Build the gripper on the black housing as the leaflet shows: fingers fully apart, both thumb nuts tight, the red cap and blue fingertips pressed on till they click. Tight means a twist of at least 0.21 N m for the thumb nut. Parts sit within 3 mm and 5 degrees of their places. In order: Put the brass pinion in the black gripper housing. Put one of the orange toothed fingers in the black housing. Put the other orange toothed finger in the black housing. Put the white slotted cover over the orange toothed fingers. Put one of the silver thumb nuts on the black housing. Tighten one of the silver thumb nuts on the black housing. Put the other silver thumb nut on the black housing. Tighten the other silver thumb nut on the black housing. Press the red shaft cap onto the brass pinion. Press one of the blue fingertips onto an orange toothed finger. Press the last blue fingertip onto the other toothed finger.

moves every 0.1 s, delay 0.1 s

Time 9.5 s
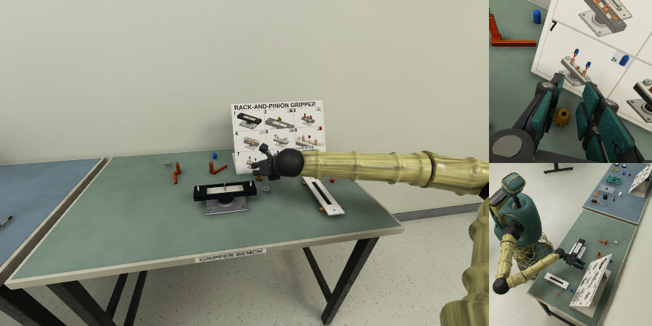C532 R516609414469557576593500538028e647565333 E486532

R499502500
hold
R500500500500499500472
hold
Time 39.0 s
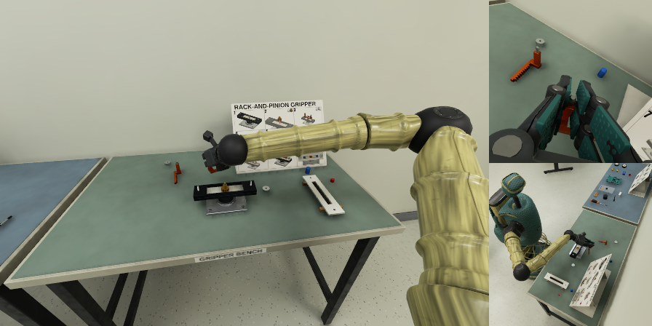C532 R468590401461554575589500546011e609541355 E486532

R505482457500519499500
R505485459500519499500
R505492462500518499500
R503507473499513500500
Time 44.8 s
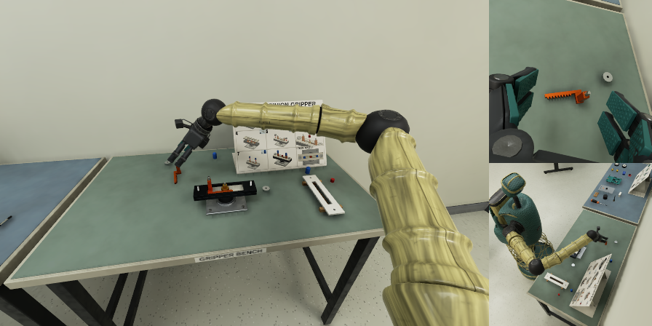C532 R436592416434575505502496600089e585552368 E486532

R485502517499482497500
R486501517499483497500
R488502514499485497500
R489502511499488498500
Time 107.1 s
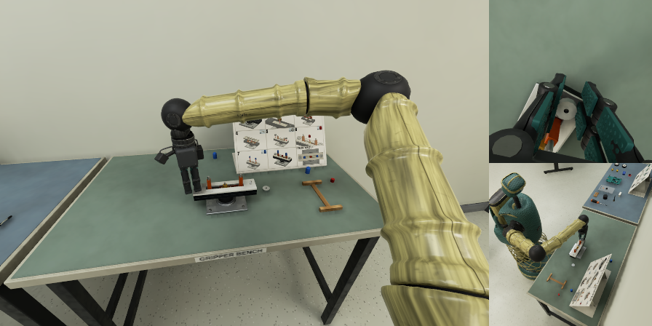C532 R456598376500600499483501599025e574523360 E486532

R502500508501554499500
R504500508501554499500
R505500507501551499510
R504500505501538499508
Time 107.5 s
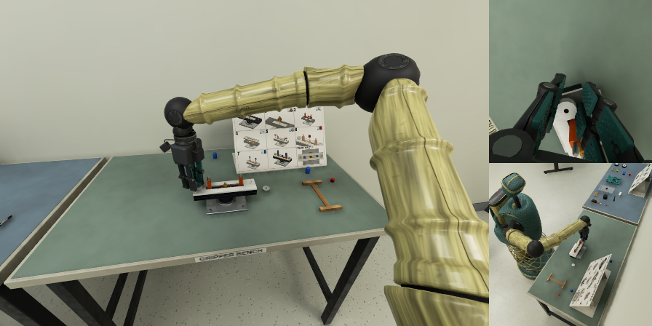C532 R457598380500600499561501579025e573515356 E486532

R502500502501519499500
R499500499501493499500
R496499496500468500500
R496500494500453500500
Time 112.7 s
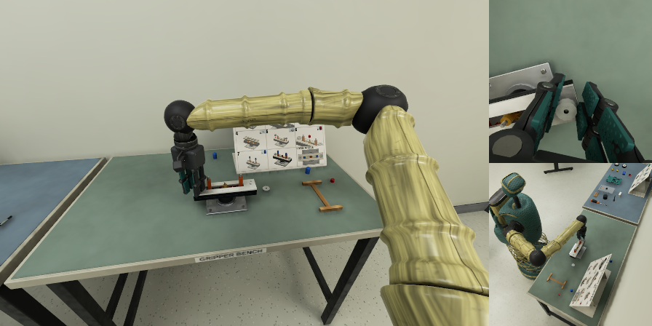C532 R459598373500600500408500539027e579534364 E486532

R499499500500503499500
R498499501500515499500
R496499502500529500490
R495499503501535500500
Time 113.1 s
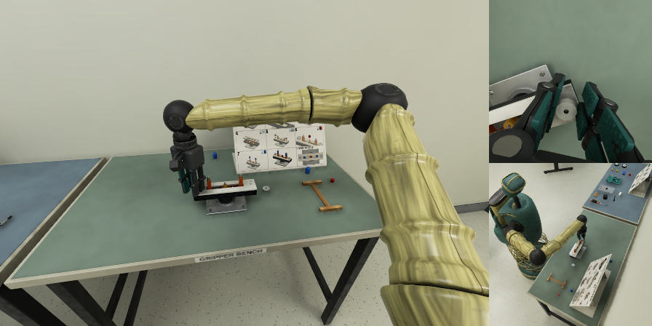C532 R458598373500600499419501558026e577532363 E486532

R496499504501536499500
R497499504501537500500
R497499504501535500500
R499499503500524500500
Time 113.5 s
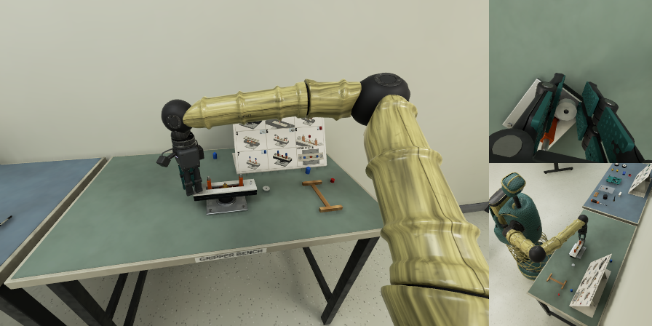C532 R457598375500600500460500592026e575526361 E486532

R499499501500512500500
R500499501500506500504e500501500
R500499501500505500500
R500499501500506500500
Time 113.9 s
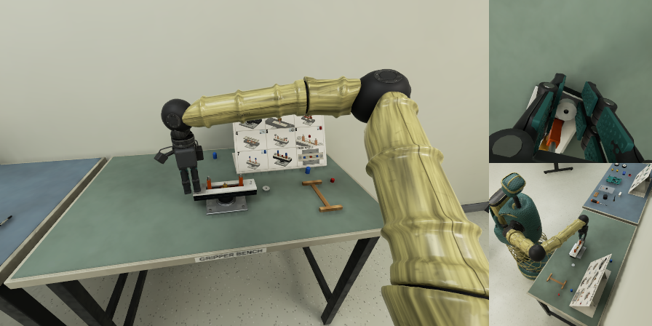C532 R456598376500600500472500596025e575526361 E486532

R500499500500507500500
R500499500500507499500
R500499500500507499500
R500499500
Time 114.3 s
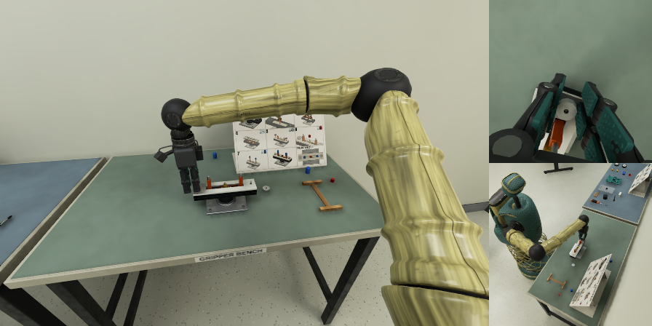C532 R456598376500600500480501598025e574525361 E486532

hold
hold
R500499500500502500510
hold
hold
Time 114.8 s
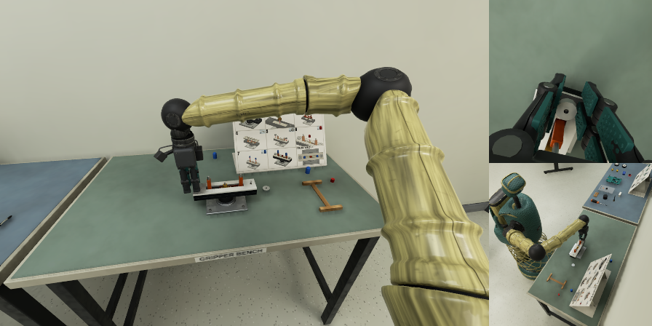C532 R456598376500600500482500598032e574525361 E486532

hold
R499497499
R500492499
R500482500
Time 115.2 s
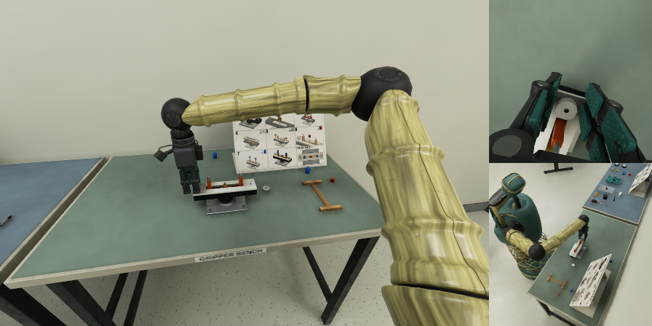C532 R456597376500600500483501598035e574524360 E486532

R500470500
R501460501500499500500
R505455502
R516460505500497500508
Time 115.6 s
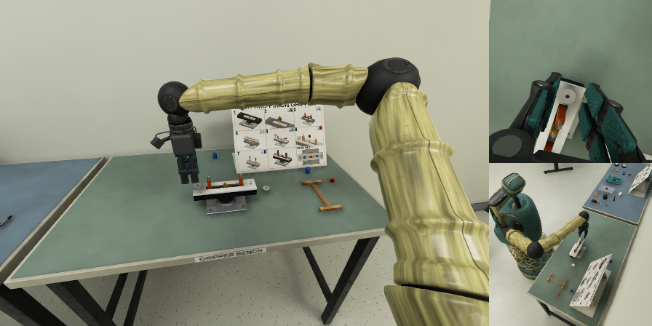C532 R457583377500600500482500598035e576517357 E486532

R531472510500493500500
R541487514500491500514
R545500515500490499500e539515496
R545508515500490499507
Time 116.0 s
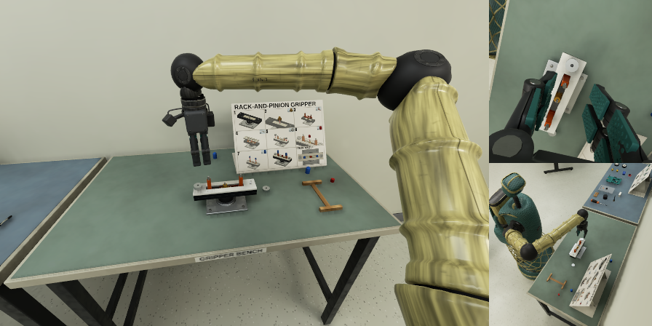C532 R471573381500600500472500596050e590519354 E486532

R545513515499490499500
R545515514499490500506
R545516514500490500500
R546515515500490499500
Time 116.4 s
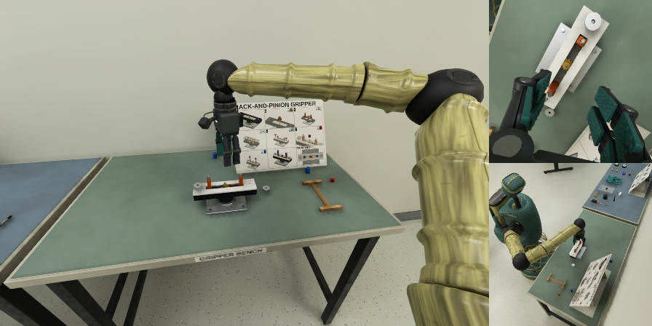C532 R492578388500600499457500590064e608528350 E486532

R546514515500490499500
R544516515500491500500
R544519514500491500500
R538525512500492499500e528524491
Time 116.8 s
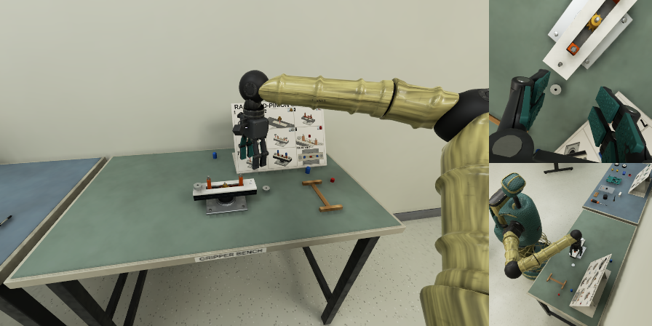C532 R512586395500600499444500583064e623536345 E486532

R529533509500494499500e522524494
R518536507500496500500
R508532503
R502525500
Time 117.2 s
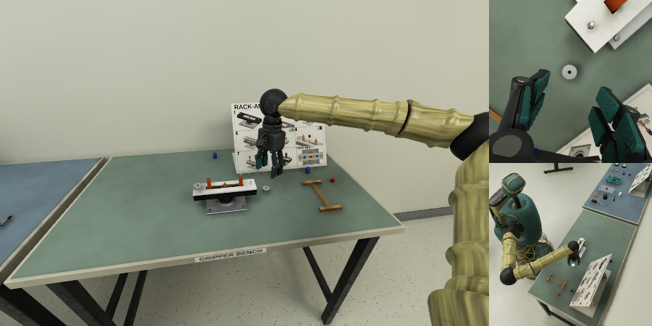C532 R524600398500600499437500578064e630545343 E486532

R500516499
R499508499
hold
hold
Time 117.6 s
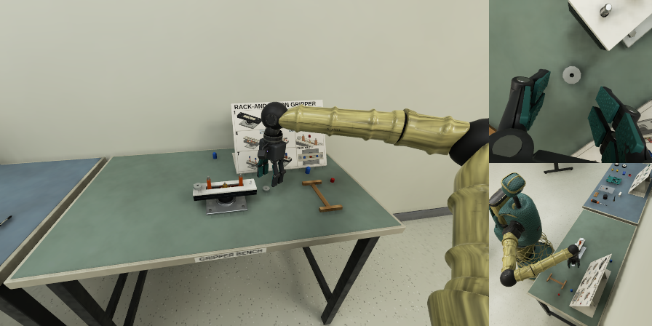C532 R524607398500600499437500578064e631547343 E486532

R500500500
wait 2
R499501499500497500497
R499502499500495500484
R499505499500492500500
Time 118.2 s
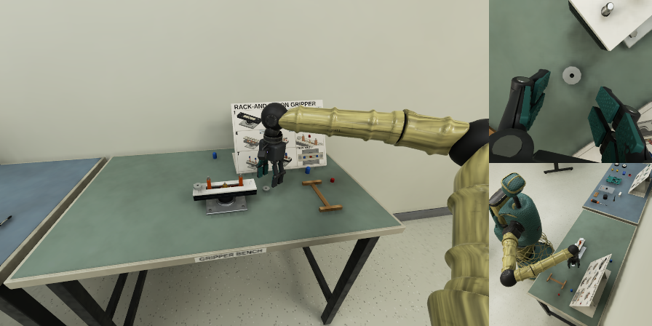C532 R524607398500600499435500576056e631547343 E486532

R499509499500489500493
R499512499500488500500
R499514499500489500500
R500512500501494500500
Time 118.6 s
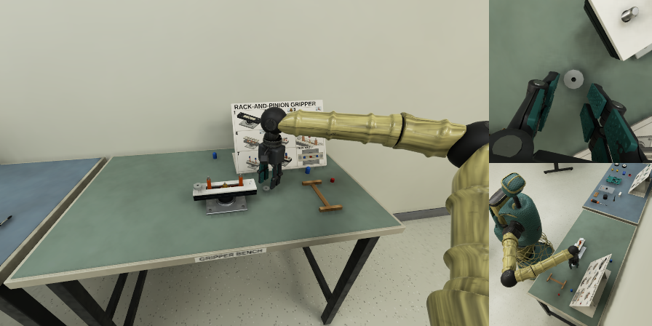C532 R524612398500600499424501565041e631549344 E486532

R500510500501498500500
hold
hold
R499500500500500500460
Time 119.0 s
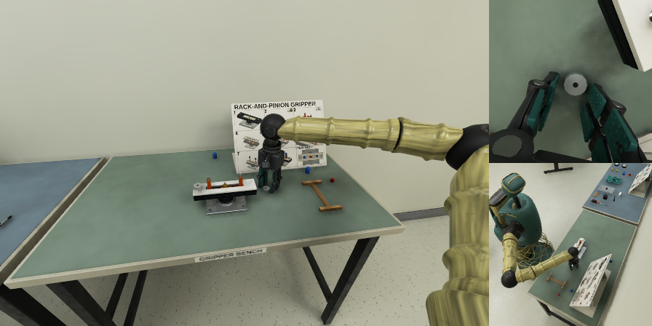C532 R524615398500600500421500562041e631550344 E486532

hold
hold
hold
R500499499
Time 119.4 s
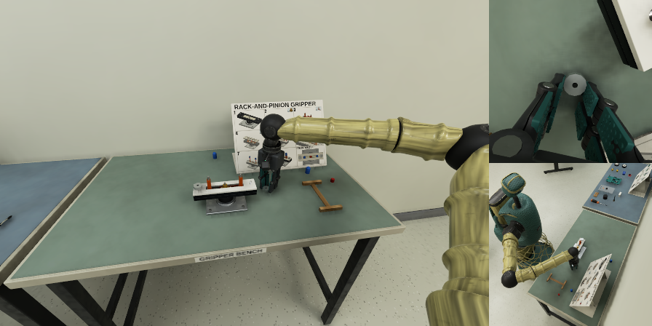C532 R524615398500600500421500562026e631550344 E486532

R500496499
R500492500
R499488500
R499486500
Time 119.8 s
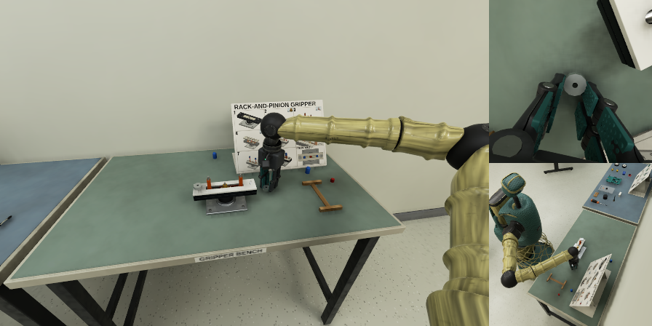C532 R524613398500600500421500562025e631549344 E486532

R500488500
R500492500
hold
hold
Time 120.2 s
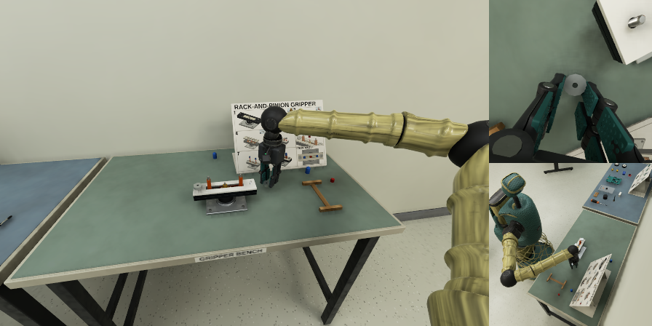C532 R524609398500600500421500562025e631548343 E486532

R499500499
hold
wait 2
R500493500
R499486499e499498500
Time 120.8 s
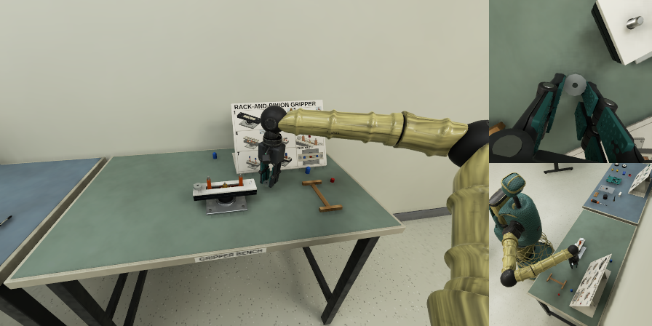C532 R524609398500600500421500562025e631547343 E486532

R494475496500497500500e496494501
R487468493500494500500
R477471487500489499500
R469478481500485499500
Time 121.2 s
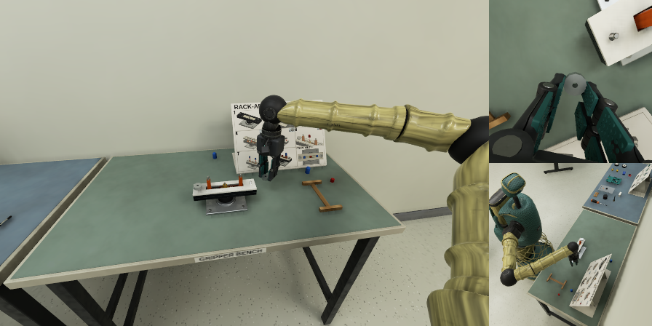C532 R520597396500600500417500556025e627543344 E486532

R470486482499486500500
R477491485499488500500
R486498491500492500500
R492503495500496501500
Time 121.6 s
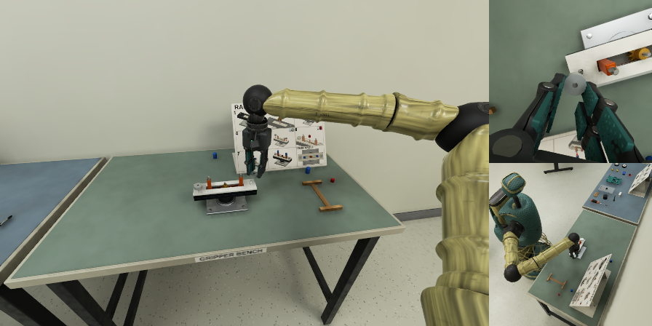C532 R508592389501600500408501539025e621539348 E486532

hold
hold
hold
hold
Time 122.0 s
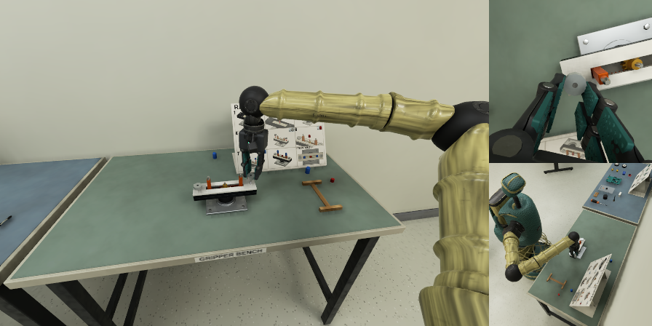C532 R507593388500600500407500537025e621539348 E486532

R499502500
R499504500
R499505500
R500505500
R500505500
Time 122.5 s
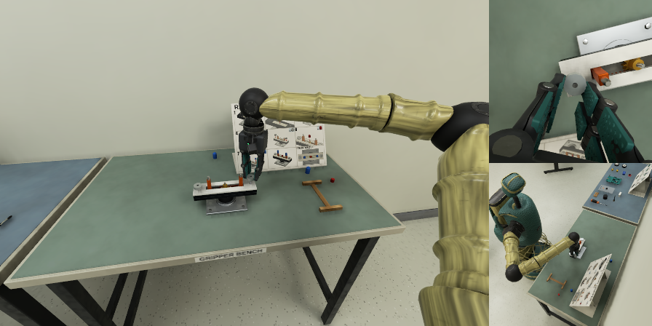C532 R507594388500600500407500537025e620540348 E486532

R500505500
R500505500
R500504500
R499503500
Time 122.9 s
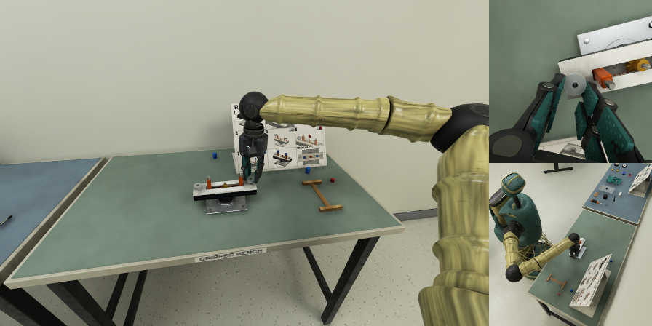C532 R507597388500600500407500537025e621541348 E486532

R499502500
R499500500
hold
hold
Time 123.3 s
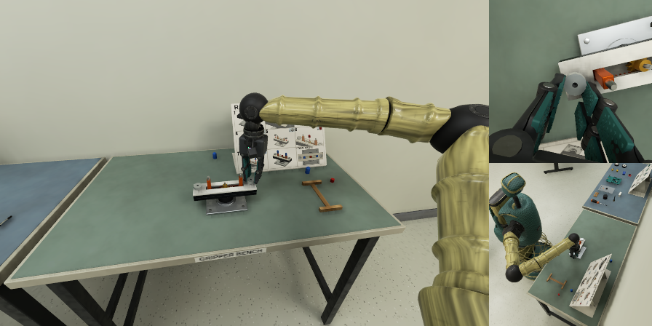C532 R507597388500600500407500537025e621541349 E486532

hold
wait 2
R502500498500520500500
R505500496501540500500
R505500494501548500500
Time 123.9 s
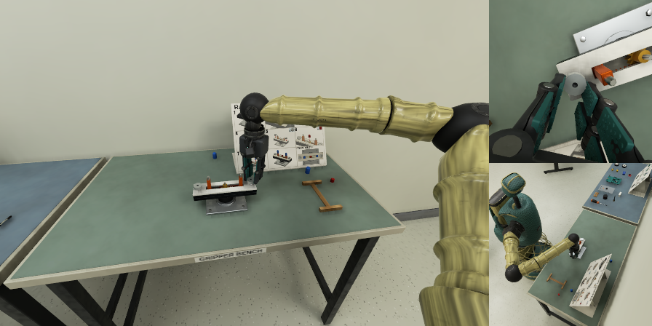C532 R508597388500600500423500563025e622539347 E486532

R504500493500550500500e505493494
R503500492500551500500e504493494
R501500492500550500500e502490494
R500500492499550500500e501490495
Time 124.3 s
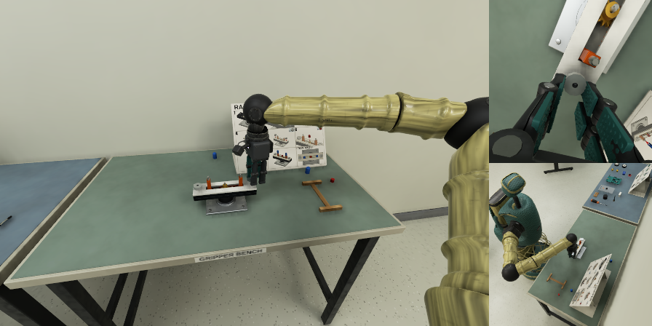C532 R510597384500600501488499599025e623535344 E486532

R498500492500550500500e500489495
R497500492500550500500e498487495
R496500493500550500500e497488496
R495500494500545500510
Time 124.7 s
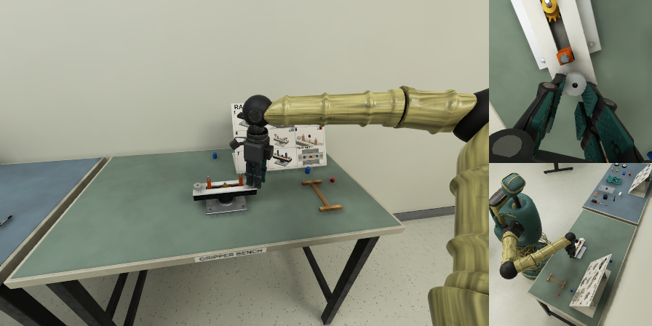C532 R509597381500600500560499580025e622530342 E486532

R496500496500528500508
R499500499500507500500
R502500503500481500500
R504500505500460501500
